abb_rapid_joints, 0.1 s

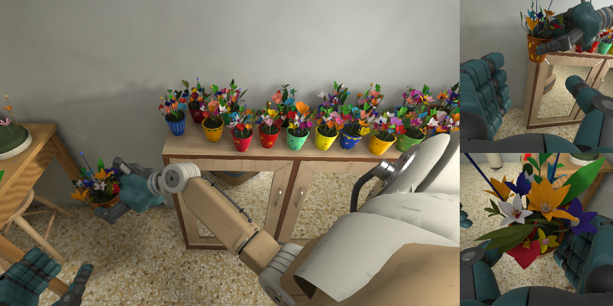R joints 10 4 91 43 -52 45, 628 -106 950, 68 53 -50, 62 -79 1, 67, tips 0 -48 180, 43 45 183, 14 45 183, -14 44 183, -43 44 183. L joints 3 7 73 104 -59 -7, 528 73 925, 55 -84 -3, -83 -54 15, 98, tips 0 63 181, 43 -60 184, 14 -60 184, -14 -60 184, -43 -60 184. Torso joints 652. Camera 78 -57 1554, 52 -50 -70, -69 -72 0
T_ROB_R: MoveAbsJ [10.2,4.0,91.3,43.0,-52.4,44.5], vmax, fine, tool0;
T_ROB_R: g_MoveTo 66.5;
T_ROB_R: Set_thumb [0.0,-47.8,179.9];
T_ROB_R: Set_index [42.7,44.5,183.2];
T_ROB_R: Set_middle [14.2,44.6,183.2];
T_ROB_R: Set_ring [-14.2,44.5,183.2];
T_ROB_R: Set_little [-42.7,44.5,183.2];
T_ROB_L: MoveAbsJ [3.0,7.0,72.8,104.2,-58.8,-7.3], vmax, fine, tool0;
T_ROB_L: g_MoveTo 97.9;
T_ROB_L: Set_thumb [0.0,63.4,180.8];
T_ROB_L: Set_index [42.7,-60.3,183.8];
T_ROB_L: Set_middle [14.2,-60.3,183.8];
T_ROB_L: Set_ring [-14.2,-60.3,183.8];
T_ROB_L: Set_little [-42.7,-60.3,183.8];
Set_torso [651.8];

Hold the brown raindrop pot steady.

T_ROB_R: MoveAbsJ [10.4,2.8,91.4,47.8,-58.6,37.6], vmax, fine, tool0;
T_ROB_R: g_MoveTo 51.6;
T_ROB_R: Set_thumb [0.0,-35.6,177.9];
T_ROB_R: Set_index [42.7,37.8,182.3];
T_ROB_R: Set_middle [14.2,36.9,182.3];
T_ROB_R: Set_ring [-14.2,37.8,182.3];
T_ROB_R: Set_little [-42.7,37.8,182.3];
T_ROB_L: g_MoveTo 99.1;
T_ROB_L: Set_thumb [0.0,64.0,180.8];
T_ROB_L: Set_index [42.7,-61.0,183.8];
T_ROB_L: Set_middle [14.2,-61.0,183.8];
T_ROB_L: Set_ring [-14.2,-61.0,183.8];
T_ROB_L: Set_little [-42.7,-61.0,183.8];
